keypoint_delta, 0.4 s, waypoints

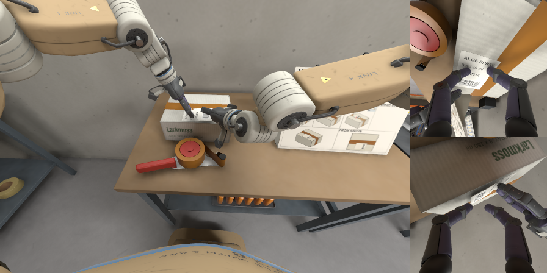R 23 312 390, -34 49 80, -86 -50 -6, 22, tips 0 -20 146, 0 19 147. L -58 328 426, 36 93 13, -33 0 94, 30, tips 0 23 146, 0 -23 146. Base. Head 4 48. Camera 454, 0 75 67, 100 0 0

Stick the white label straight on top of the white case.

R512499499504502501496497500i500500500 L500510500494500517506499479t500505502i500485504 B500500500
